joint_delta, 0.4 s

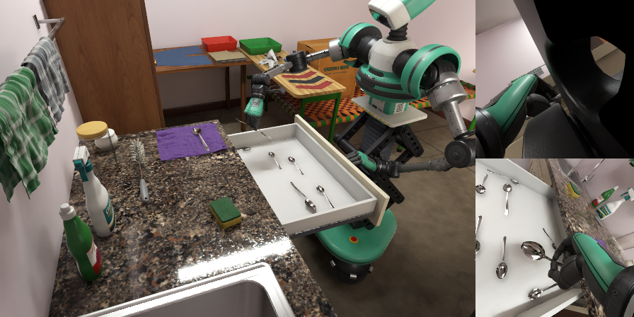R joints 66 40 -66 84 79 -53 -22, 583 -104 153, 8 2 -100, 55 83 6, 0, tips 18 37 107, 19 51 108, 6 45 62, -10 43 56, -22 42 50. L joints 10 56 -92 106 -110 -77 135, 255 110 30, 81 -36 -46, -42 18 -89, 0, tips 17 -45 123, 20 -54 125, 5 -41 120, -13 -47 121, -27 -53 109. Torso joints 293. Base. Camera 1035 1001 826, -26 -78 -57, -95 32 -1

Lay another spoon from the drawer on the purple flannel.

R527508501526447488658500t501505497i500497499m500500500r500499500l500500500 L498504499507499501495500t499470483i499523488m501504497r500500500l501501500 B500500500
